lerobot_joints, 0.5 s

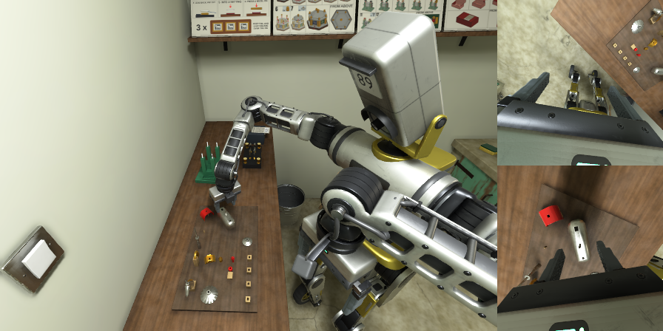R joints 101 67 -122 111 -102 75 132, 389 -354 110, 1 -17 -98, -100 -8 1, 61. L joints 119 40 -91 107 117 -100 69, 379 140 378, 0 0 -100, 0 -100 0, 110. Torso joints 477. Base. Camera 596 275 809, -36 -71 -61, -88 47 -3
{"right_j1.pos": 100.8, "right_j2.pos": 66.9, "right_j3.pos": -122.0, "right_j4.pos": 111.4, "right_j5.pos": -102.0, "right_j6.pos": 74.8, "right_j7.pos": 131.9, "right_grip.pos": 55, "left_j1.pos": 119.0, "left_j2.pos": 39.7, "left_j3.pos": -90.9, "left_j4.pos": 106.5, "left_j5.pos": 116.7, "left_j6.pos": -100.2, "left_j7.pos": 69.1, "left_grip.pos": 100, "t1.pos": 476.6, "forward.pos": 0.0, "left.pos": 0.0, "turn_left.pos": 0.0}

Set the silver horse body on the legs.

{"right_j1.pos": 97.6, "right_j2.pos": 66.0, "right_j3.pos": -122.5, "right_j4.pos": 109.6, "right_j5.pos": -104.0, "right_j6.pos": 71.1, "right_j7.pos": 132.6, "right_grip.pos": 52, "left_j1.pos": 119.0, "left_j2.pos": 39.7, "left_j3.pos": -90.9, "left_j4.pos": 106.5, "left_j5.pos": 116.7, "left_j6.pos": -100.2, "left_j7.pos": 69.1, "left_grip.pos": 100, "t1.pos": 476.5, "forward.pos": 0.0, "left.pos": 0.0, "turn_left.pos": 0.0}
